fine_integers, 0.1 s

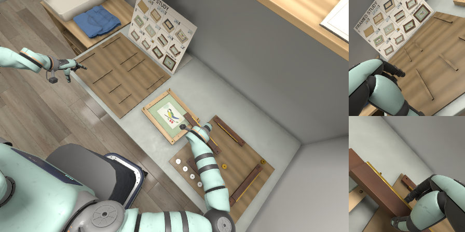R 523 -377 85, 0 -1 -100, 93 -36 0, 17, tips 13 19 105, 12 58 106, 6 38 53. L 449 287 160, 0 0 -100, -98 18 0, 60, tips 13 10 103, 13 -89 104, 5 -36 62. Base. Camera 235 -299 871, 35 10 -93, 48 -87 8
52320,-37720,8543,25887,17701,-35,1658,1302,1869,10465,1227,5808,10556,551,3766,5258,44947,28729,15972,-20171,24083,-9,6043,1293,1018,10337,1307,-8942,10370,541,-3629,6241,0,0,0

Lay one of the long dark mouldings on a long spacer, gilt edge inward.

51119,-32976,8684,25868,17855,-138,141,1397,3233,10169,1413,4509,10246,551,3769,5249,44925,28739,15982,-20169,24080,-13,6052,1359,1005,10364,1305,-8928,10346,542,-3634,6289,3,1,1
